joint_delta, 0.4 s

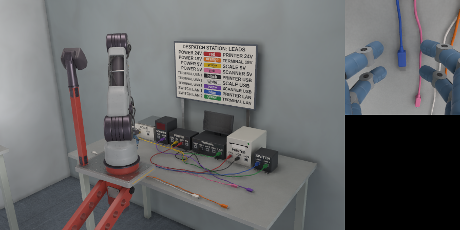R joints -34 27 142 -1 11 -138, 546 189 866, -1 -1 -100, -99 12 0, 44, tips 19 -30 147, 18 30 147, -18 30 147, -18 -30 147. Torso joints 441. Base. Camera -838 -1025 1661, 80 52 -31, 54 -84 -4

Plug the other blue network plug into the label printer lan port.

R501550498509449482489t500505500i500494500m500495500r500505500 B500500500
